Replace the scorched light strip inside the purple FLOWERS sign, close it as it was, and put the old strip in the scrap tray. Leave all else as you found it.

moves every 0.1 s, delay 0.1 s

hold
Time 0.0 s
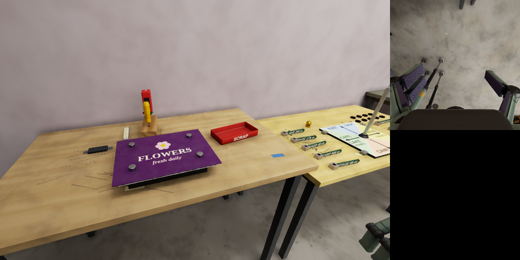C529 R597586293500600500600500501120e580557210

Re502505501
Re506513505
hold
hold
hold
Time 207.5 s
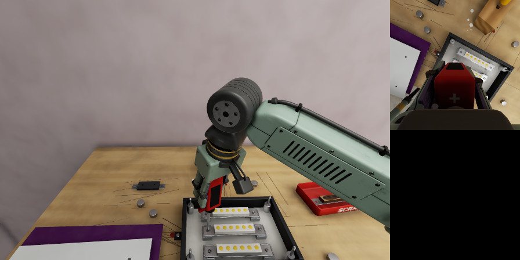C529 R510582326489598519588501547041e584557266

R516487500e502497489
R531495501e505497472
R544497501500501500500e507500463
R551499501500502500500e506499459
R555500502500502500500e505503463
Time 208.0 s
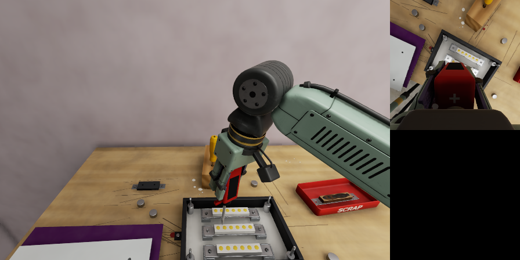C529 R522576327489598518589501546041e586555257

R550499501e503504471
R542500500500501499500e499496474
R527504501e498494482
R512508500500501499500e500501491
R504507500e501503496
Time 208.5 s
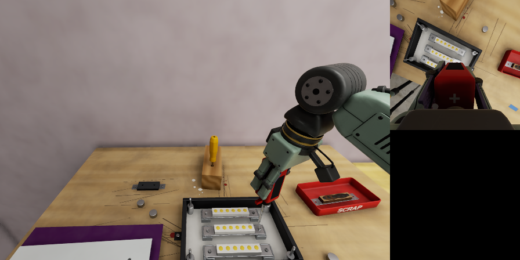C529 R546577327489598518590501544041e586555241

hold
hold
hold
R500501501
R501503500
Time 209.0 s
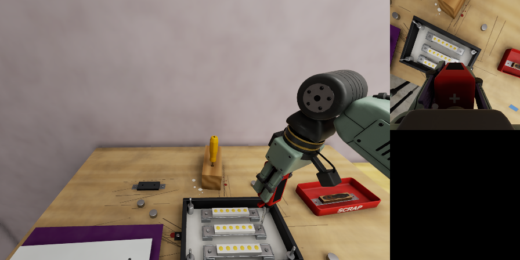C529 R547579327490598519590501544041e587556240

R500505500
R500505500
R500505500
R500506500
R500507499
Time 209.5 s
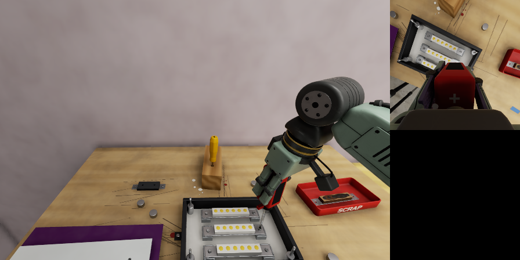C529 R547581327490598519590501544041e587558240

R500509500
R500510500
hold
hold
hold
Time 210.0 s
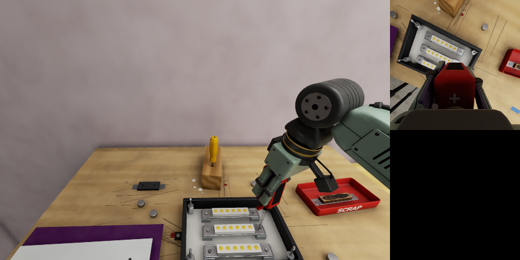C529 R547582327490598520590500544041e588558240

hold
R501510500
hold
hold
R500510501
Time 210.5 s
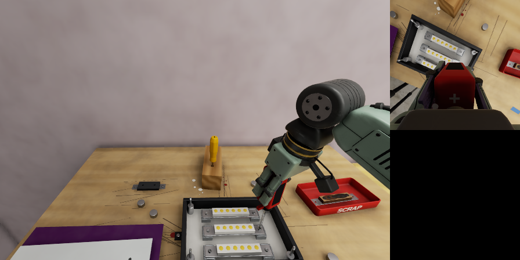C529 R547582327490598520590501544041e588559240

hold
hold
R501510500
R501510500
hold
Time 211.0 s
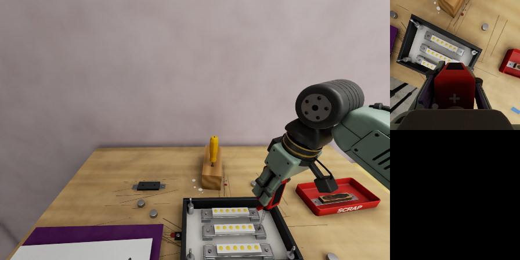C529 R547582327490598520590501544041e588559240

hold
R500510501
hold
hold
hold
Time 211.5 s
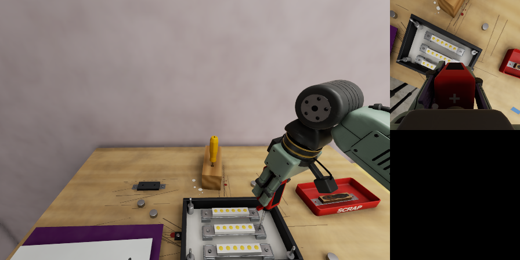C529 R547582327490598519590501544041e588559240

R501510500
hold
hold
R500510501
hold
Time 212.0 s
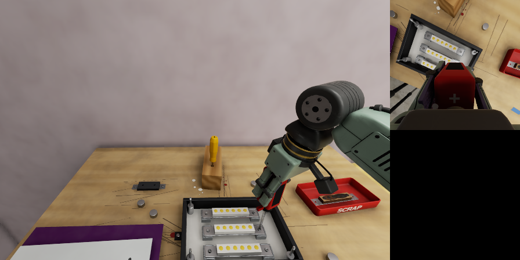C529 R547583327490598520590501544041e588559240

hold
R500510500
hold
hold
hold
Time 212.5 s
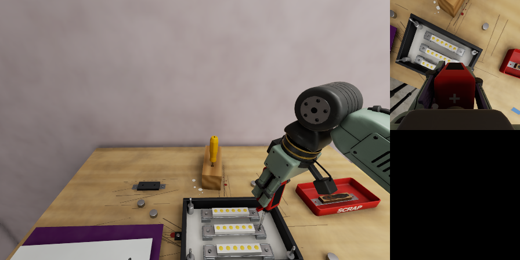C529 R547583327490598520590500544042e588559240

hold
hold
hold
hold
hold
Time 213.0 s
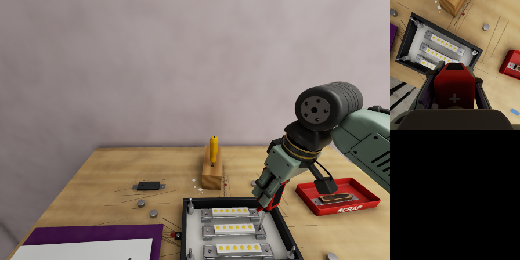C529 R547583327490598519589500546041e588559240

R501505500499500500500
R500499500499498500500
R500489500e498492502
R500478500e496485503
R500468500e495482505
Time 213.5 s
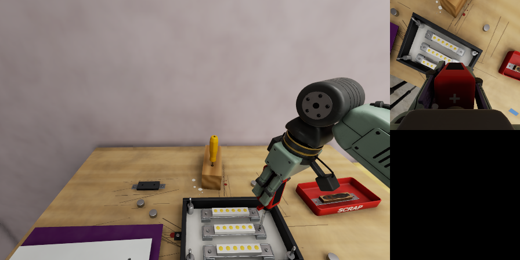C529 R547580327489598518588501547041e587559240

R499468504e494481508
R499476515500503500500
R498488527500506500500
R496496540500508500500
R496499549501509500500e490485537
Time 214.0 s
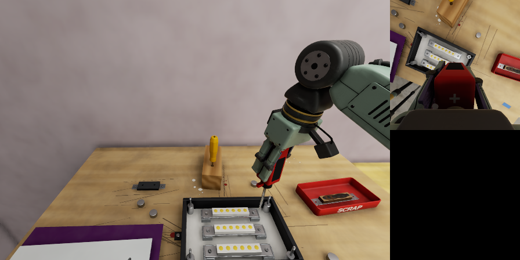C529 R546569335490598518591501542041e584549248

R495499553501510500500e487484539
R496499553501510499500e485487541
R496500554501511499500e483490542
R496500554501511500500e483500546
R495499555501511500500e481506550
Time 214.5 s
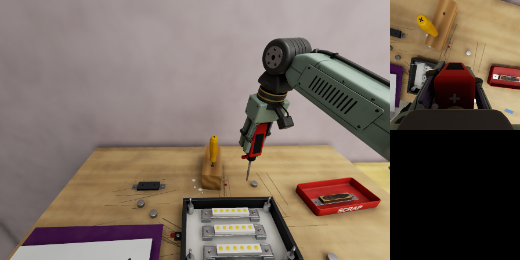C529 R544569363494598519597501524041e577542270

R495500554501511500500e477504548
R492500553501510499500e472499544
R489499553501510499500e466497544
R481499550502510499500e463497542
R472499544502510499500e462499538
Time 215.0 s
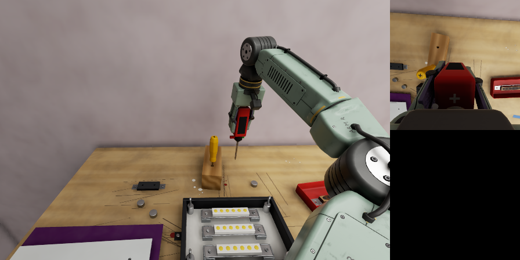C529 R540569391497598520600501506041e564543296

R463499531501510499500e465498530
R460499518501509500500e474496519
R466499509501507500500e482497511
R476499504501504500500e488497508
R489499501500502500500
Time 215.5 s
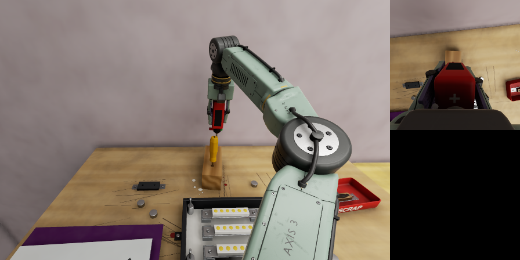C529 R522569404502598521600500490041e547542310

hold
hold
R500499500
R500500500
R501504499
R502508498501500500500
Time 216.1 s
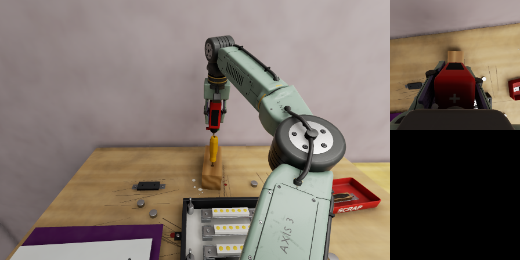C529 R521569404502598521599501489041e546542311

R501511499
R500512500
R500517500
R500522500
R500525500e509509498
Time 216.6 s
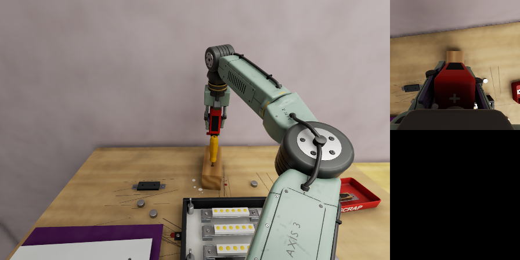C529 R521576404502598522599501489041e550545310

R500524500e508508498
R500518499e507507498
R500512499e505506499
R500506500e502503500
Re500501501
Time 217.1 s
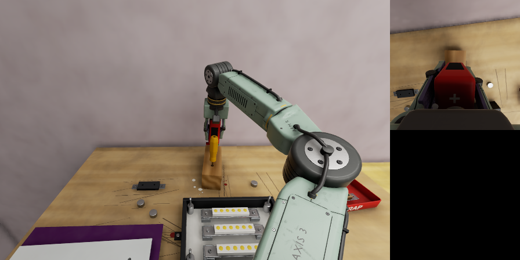C529 R521587404502598522599501489041e554549309

hold
hold
R500500500500500500522
hold
hold
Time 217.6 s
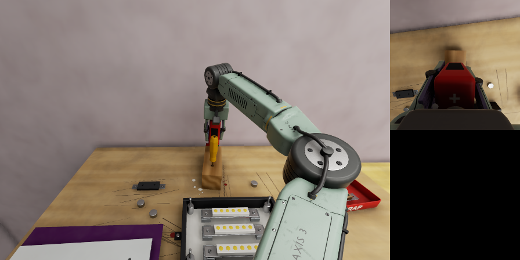C529 R521587404502598522599501489044e554550309

hold
hold
hold
R501499505
R502497516
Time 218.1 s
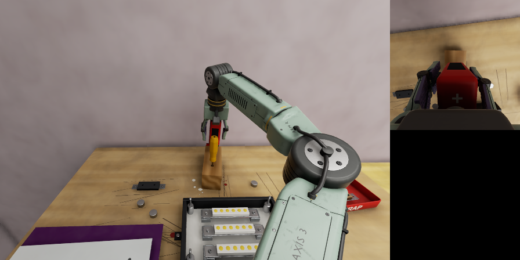C529 R521587404502598522599501489064e554550309

R502495527
R502494536
R495494533
R483496523
R469497514e469497513
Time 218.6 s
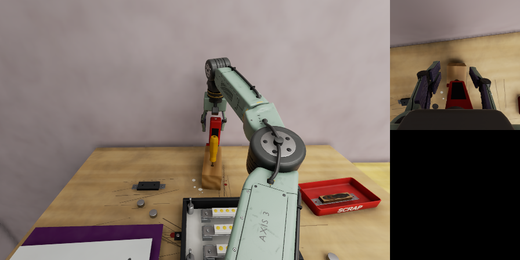C529 R520585418501598521599501489064e539552320

R457498508e471496510
R449500502500498499500e474497508
R447502494498494499500e479499506
R449504485496490499500e486500504
R451506478495487500500e493500502
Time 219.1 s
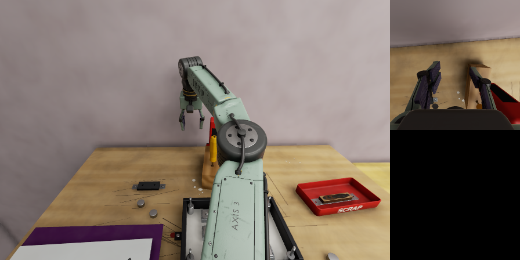C529 R496585419501598519600500495064e524551325

R451507475494485500500
R453507475494485499500
R452507475494485499500
R452508474494485499500e483501504
R453508474494485499500
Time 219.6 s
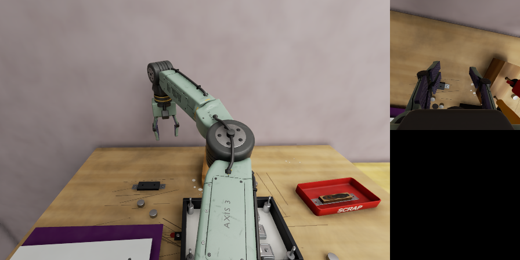C529 R471588407499600509598499522064e519552327

R456507476494486499500
R464505480495489499500
R474504486496492499500
R485502492497495500500
R494501497
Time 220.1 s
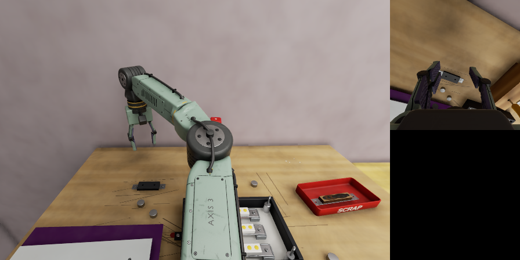C529 R451591396500600501591499541064e509553329

hold
hold
hold
B498500500
B493499500
B485497500
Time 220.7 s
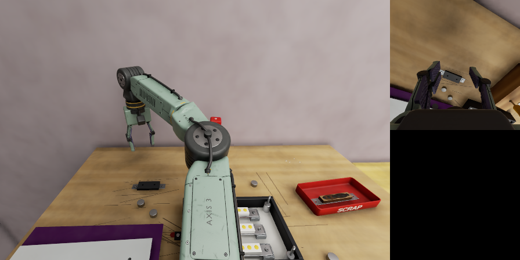C529 R451592396500600500591500542064e507553330

B477496501
B470494501
B463493501
B456492500
B449491500
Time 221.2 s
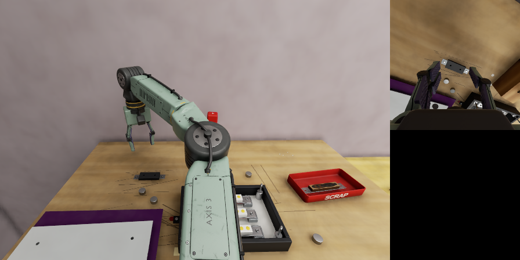C529 R451592396500600500591500542064e507553332

B444490501
B439489502
B437489501
B433488501
B430488501
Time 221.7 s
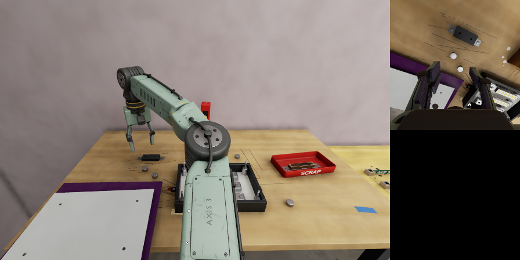C529 R451592396500600500591500542064e507553333

B428487501
B427487501
B428487502
B429487502
B430487501
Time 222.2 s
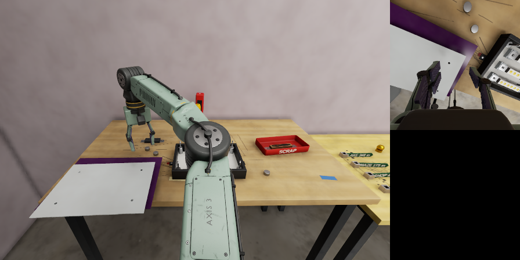C529 R451592396500600500591500542064e507554333

B434488501
B438489501
B442490501
B448491501
B453491501
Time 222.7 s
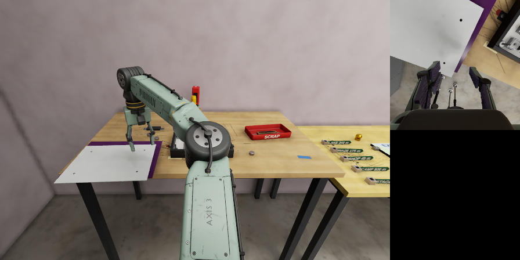C529 R451591396500600500591500542064e507554333

B460492501
B467494500
B473496500
B481497500
B489498501
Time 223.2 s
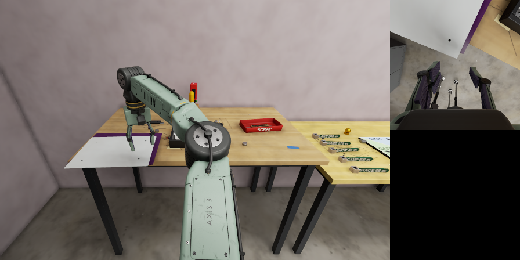C529 R451591396500600500591500542064e508554331

hold
R500501501
hold
hold
hold
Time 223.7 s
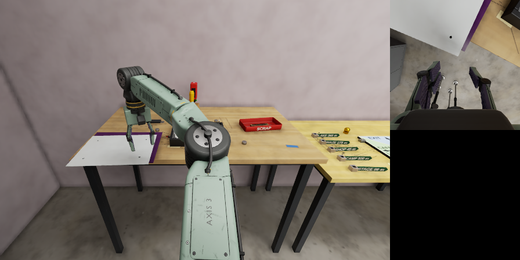C529 R451592396500600500591500542064e508554330

R495503498504497497460
R490507496509493494460
R484510494515490490460
R481512493518487488460
R478513491520485486500
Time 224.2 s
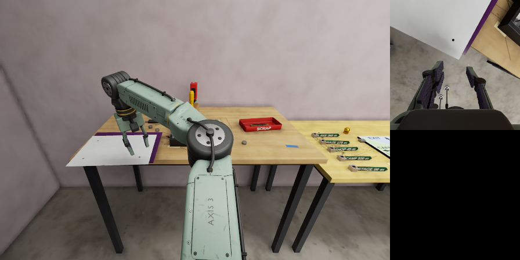C529 R446595394510598516585483550046e509552329

R478514491520485486500
R478513491521485486500e494499500
R478513491521486487500e491501501
R477514491520486487500e487501501
R476513491520485486500e485509504
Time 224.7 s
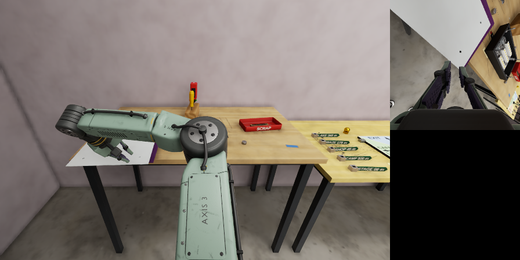C529 R434602390524580555560443556018e506550328

R476513491521485486500e483510504
R476513491521485486500
R477512491521485486500
R476512491520485486500
R476513491520485486500
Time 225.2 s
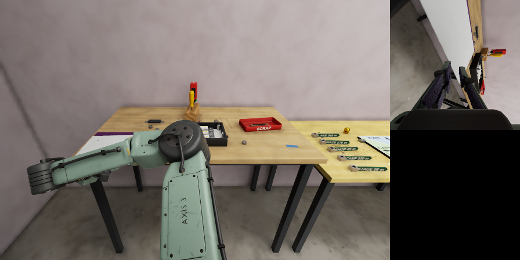C529 R421608385521546586527413540018e496553330

R477513491520486486500
R481515496521488488500e470510498
R484519501521491491500e471516499
R491519505517495495500e478521501
R496515506511498498500e485518501
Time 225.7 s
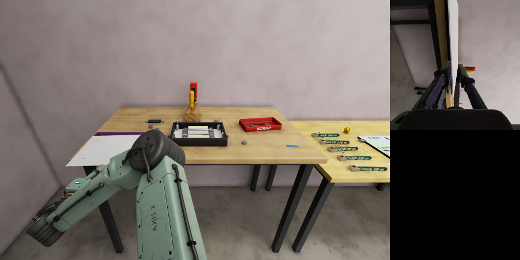C529 R411617383507508599501400508018e481558329

R500508504506499500500
hold
R500500500
hold
hold
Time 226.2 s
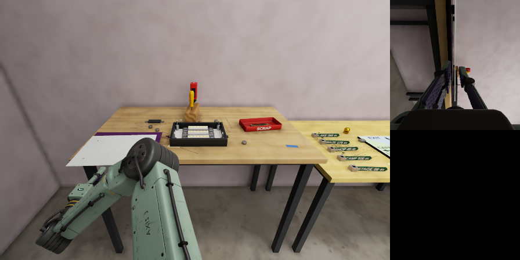C529 R411620384506500600500400500018e477563329

hold
hold
R500500501
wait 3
R500500510500499500500
R499500520500498500500e511505504
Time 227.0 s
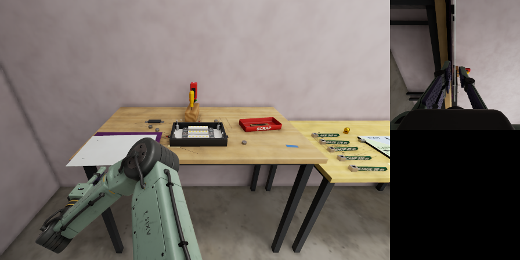C529 R411620385506500600500400500018e477563329

R500501525500498500500e513512506
R499501524
R499500521
R499499518
R500500511
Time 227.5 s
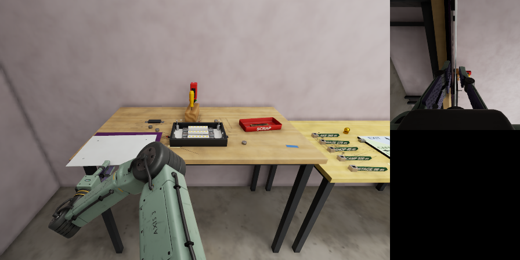C529 R410620396504500600500400500018e481567331

hold
hold
R500499500500500500482
hold
hold
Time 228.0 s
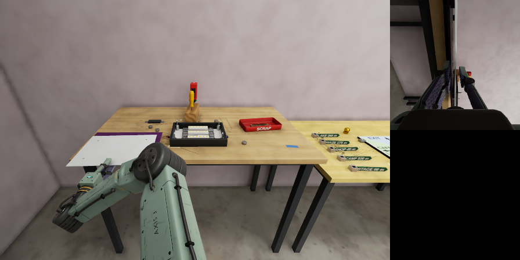C529 R410620399504500600500400500017e481568331

hold
hold
hold
hold
hold
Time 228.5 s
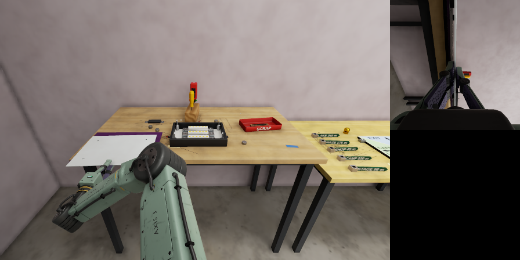C529 R410620399504500600500400500003e481568331

hold
hold
R500494500501500500500
R500487500503500500500
R500479500
R500472500e511494501
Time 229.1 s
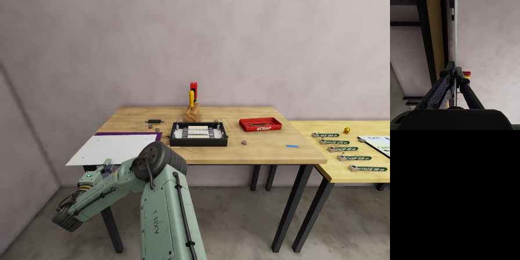C529 R410618399504499600500400499003e482566331

R500468500
R501468500
R500473500
R500481500
R500490500
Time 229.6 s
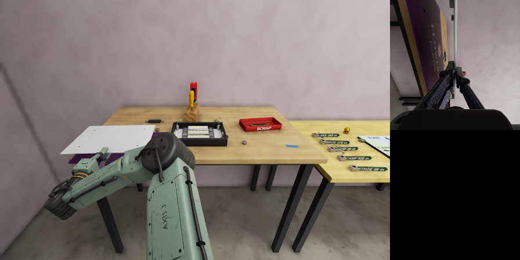C529 R410603399504499600500400499003e487560331

hold
hold
R508500503502500500500e509503502
R518499507e519506504
R531499512e529503504
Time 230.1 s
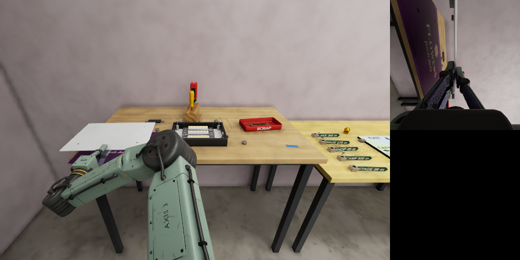C529 R411601399503498600500400498003e489559331

R538499515e533496501
R545499517502501500500e537494499
R550499520e545506500
R553499521501502500500
R554500521
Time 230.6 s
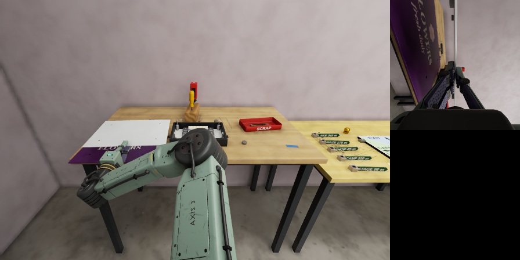C529 R432601407503497600500400497003e508559331

R553498520502502500500e540492490
R552498520e540501490
R552499520e542509489
R554500521501502500500e541507487
R552499520e533499486
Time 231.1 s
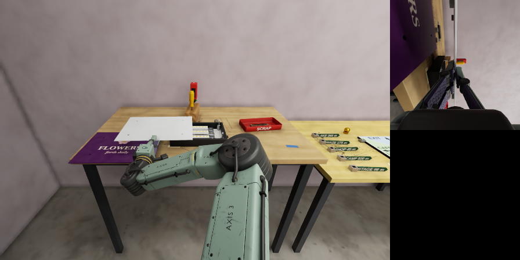C529 R460601418505498600500400498003e531560326

R553498520502502500500e530497485
R554499520e527497485
R552499520
R550499519
R545500517501502500500e518500488
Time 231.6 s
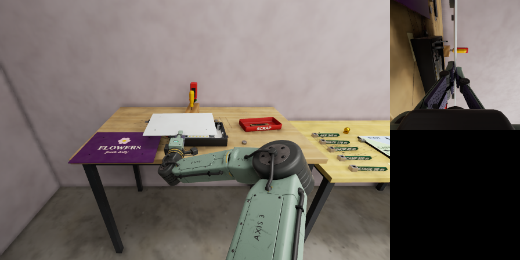C529 R488601428506497600500400497003e547559318

R539499514
R528499511
R518502507
R509505503
R504507501
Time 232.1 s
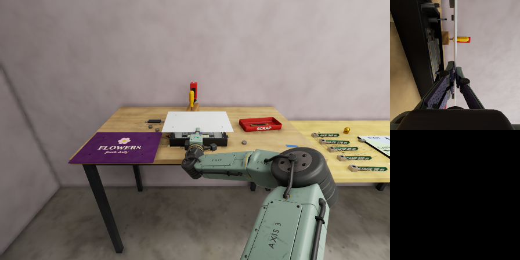C529 R506601435508498600500400498003e554560314

R501507500
R500504500
hold
hold
hold
hold
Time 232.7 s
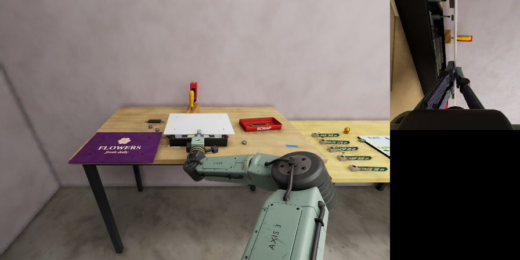C529 R507604436508498600500400498003e554563314

hold
R500499499
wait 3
R499499500
R499500500502499500500
R499502500
R501504500
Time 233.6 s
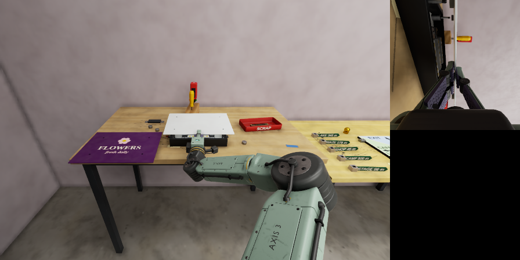C529 R507605436507497600500400497003e554563314

R500504500
R500504500
hold
hold
hold
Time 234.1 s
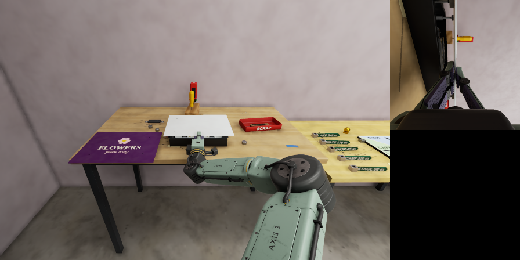C529 R507607436507497600500400497003e554565315

hold
R499499500
R499501500e497498502
R500503500e497499502
R500504500e499502501
R500504500e500505501
Re501504500
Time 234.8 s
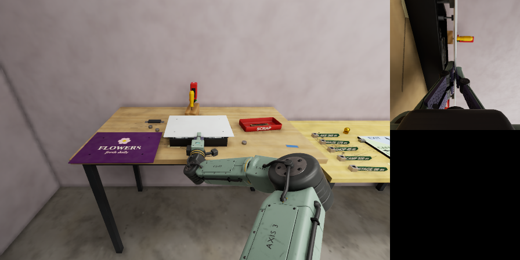C529 R507608436507497600500400497003e553565315

hold
R500499500
hold
R500500500
R500505500
R500511500
